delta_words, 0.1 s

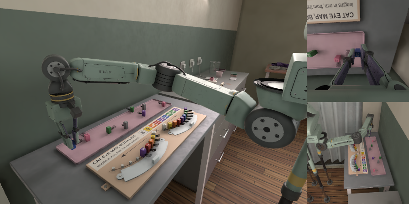R -273 335 467, 0 100 0, -63 0 -78, 15. Base. Camera 391, 0 38 92, 100 -1 0

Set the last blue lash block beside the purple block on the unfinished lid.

R right 13 up 21 near 2 cw 6 close 6 B500500500
